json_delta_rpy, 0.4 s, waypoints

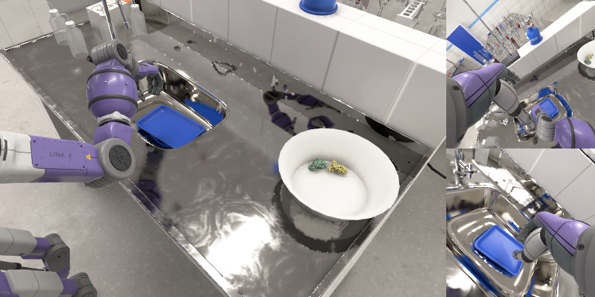R 540 63 928, 2 0 -100, 97 26 2, 24, tips 15 27 124, 21 66 126, 4 66 125, -13 67 121. L 481 -13 1349, 0 0 -100, -100 0 0, 96, tips 15 12 123, 21 -106 124, 4 -106 125, -13 -107 122. Camera 138 -692 1556, 48 49 -73, 72 -70 1

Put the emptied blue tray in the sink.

{"right": {"position": {"x": 0.0, "y": 0.0, "z": 7.0}, "rotation": {"roll": -0.1, "pitch": 0.2, "yaw": 0.0}, "grip": 0.26, "thumb": {"thumb_x": 0.1, "thumb_y": 0.0, "thumb_z": 0.0}, "index": {"index_x": 0.1, "index_y": 0.7, "index_z": -0.7}, "middle": {"middle_x": 0.0, "middle_y": -0.4, "middle_z": 0.0}, "ring": {"ring_x": 0.0, "ring_y": -0.6, "ring_z": 0.2}}, "left": {"position": {"x": -0.1, "y": 0.0, "z": 0.3}}}
